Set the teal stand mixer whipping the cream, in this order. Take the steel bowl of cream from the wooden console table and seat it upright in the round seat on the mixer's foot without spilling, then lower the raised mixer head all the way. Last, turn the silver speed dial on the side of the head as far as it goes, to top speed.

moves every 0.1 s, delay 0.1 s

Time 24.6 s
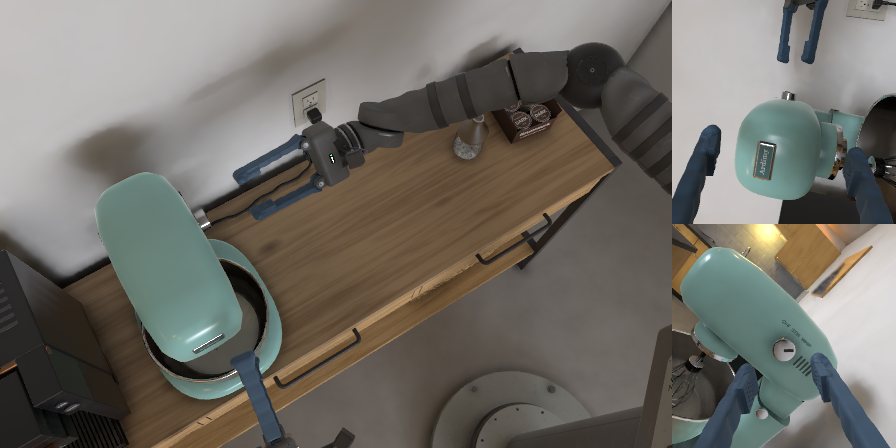C567 R464721355414500448469420551056e597689390 L465727292461486591493599512124e534724162

hold
hold
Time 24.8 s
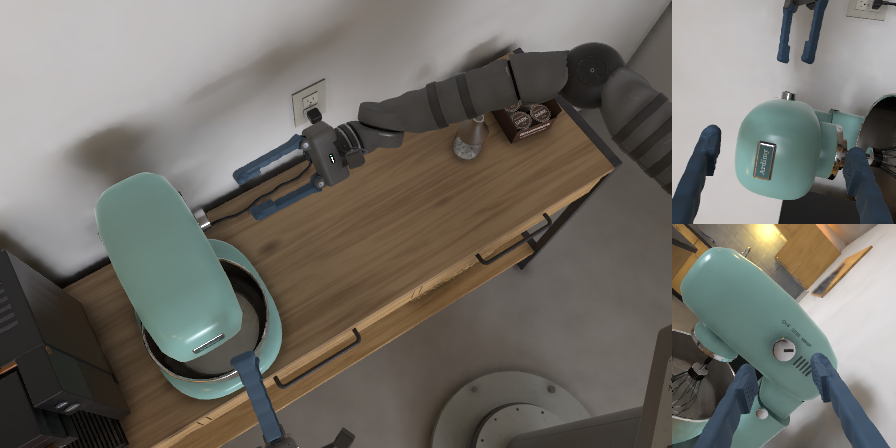C567 R464721355414500448469420551056e597689390 L465727292461486591493599512124e534724162

hold
hold
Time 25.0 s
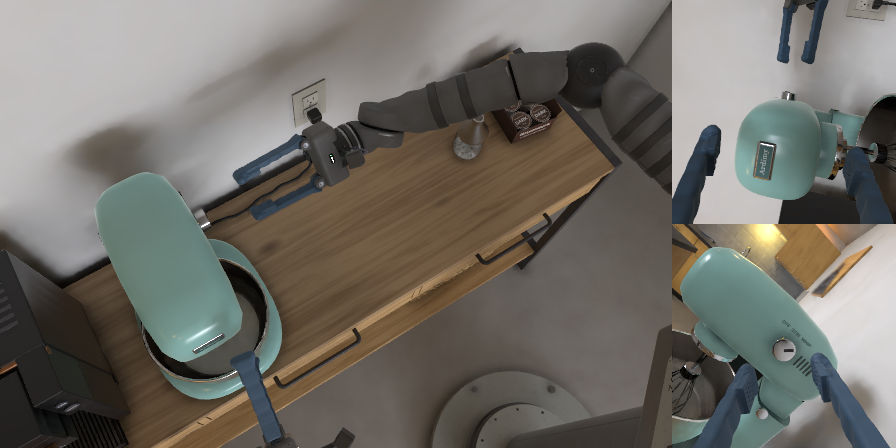C567 R464721355414500448469420551056e597689390 L465727292461486591493599512124e534724162

hold
hold
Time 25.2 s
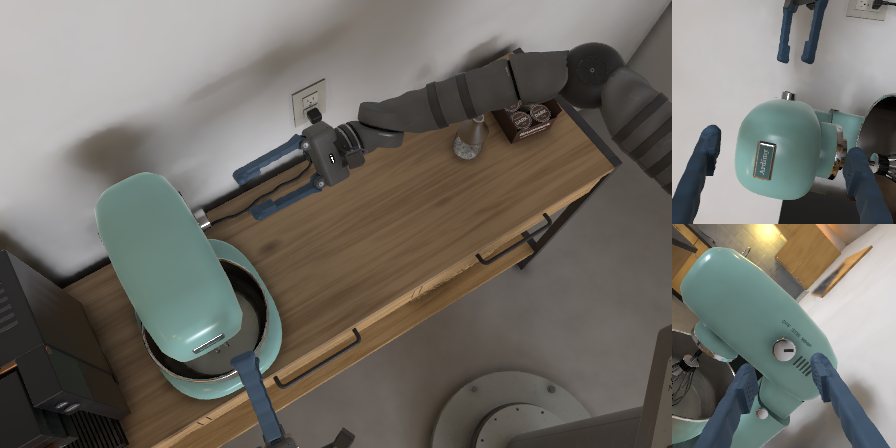C567 R464721355414500448469420551056e597689390 L465727292461486591493599512124e534724162

hold
hold
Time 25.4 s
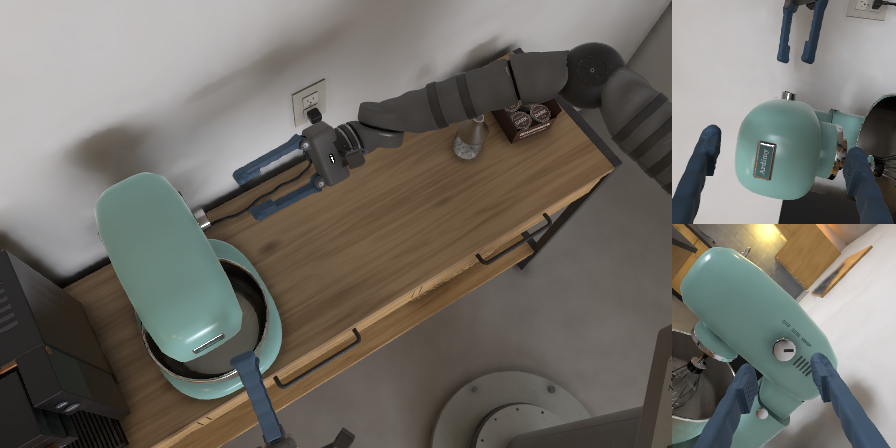C567 R464721355414500448469420551056e597689390 L465727292461486591493599512124e534724162

hold
hold
